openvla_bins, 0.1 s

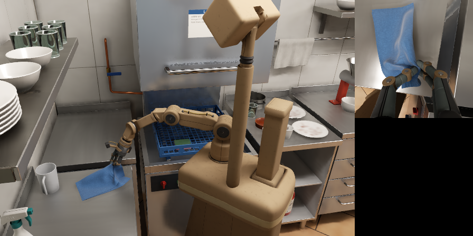R -313 230 1485, -47 83 32, -39 -52 76, 0, tips 0 0 117, 10 10 124, -10 10 124. Camera 974, 0 -88 -47

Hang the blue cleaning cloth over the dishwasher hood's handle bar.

128 128 128 128 128 128 0 128 128 128 128 128 128 128 128 128
